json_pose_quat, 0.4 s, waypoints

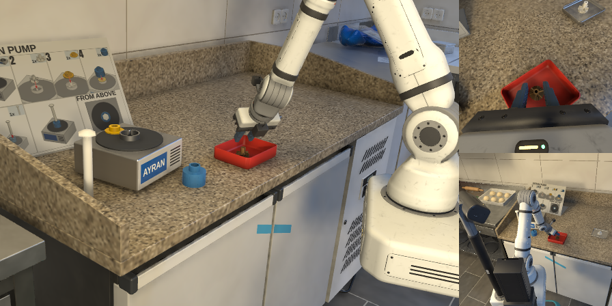R 509 -222 61, 41 -51 -75, -78 -62 0, 31. Camera 226 1089 535, 22 -90 -36, -96 -27 7
{"arm": {"position": [0.509, -0.222, 0.061], "rotation": [0.153, 0.843, -0.406, 0.317], "gripper": 0.031}}

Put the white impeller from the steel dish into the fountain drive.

{"arm": {"position": [0.514, -0.262, 0.086], "rotation": [0.151, 0.846, -0.403, 0.315], "gripper": 0.045}}
